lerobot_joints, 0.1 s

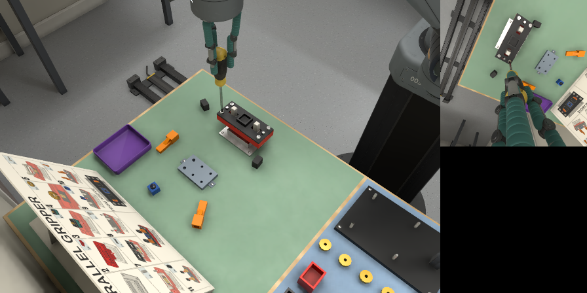R joints -11 77 39 69 -24 85 108, 399 -366 239, 0 1 -100, 30 95 1, 31. Torso joints 755. Base. Camera 840 80 809, -40 -41 -82, -69 72 -3
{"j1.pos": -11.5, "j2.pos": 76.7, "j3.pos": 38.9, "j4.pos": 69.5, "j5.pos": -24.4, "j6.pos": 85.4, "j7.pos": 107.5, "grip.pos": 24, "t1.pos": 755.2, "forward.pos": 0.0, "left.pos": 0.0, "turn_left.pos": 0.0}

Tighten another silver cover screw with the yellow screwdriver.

{"j1.pos": -9.2, "j2.pos": 74.0, "j3.pos": 37.6, "j4.pos": 71.2, "j5.pos": -24.4, "j6.pos": 84.9, "j7.pos": 88.4, "grip.pos": 17, "t1.pos": 755.2, "forward.pos": 0.0, "left.pos": 0.0, "turn_left.pos": 0.0}
